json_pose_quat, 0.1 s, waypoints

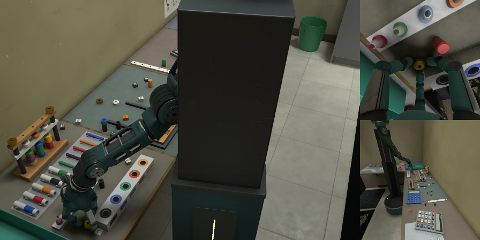R -133 390 24, -2 -9 -100, 32 -94 7, 36, tips 0 -27 152, 23 13 152, -23 13 152. Base. Camera -786 0 1008, 76 12 -63, 16 -99 0
{"arm": {"position": [-0.133, 0.390, 0.024], "rotation": [0.041, 0.986, 0.162, -0.018], "gripper": 0.036, "thumb": [0.000, -0.027, 0.152], "index": [0.023, 0.013, 0.152], "middle": [-0.023, 0.013, 0.152]}, "base": [0.000, 0.000, 0.000]}

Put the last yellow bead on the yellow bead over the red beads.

{"arm": {"position": [-0.134, 0.389, 0.016], "rotation": [0.039, 0.986, 0.162, -0.018], "index": [0.022, 0.013, 0.152], "middle": [-0.024, 0.013, 0.152]}, "base": [0.000, 0.000, -0.001]}
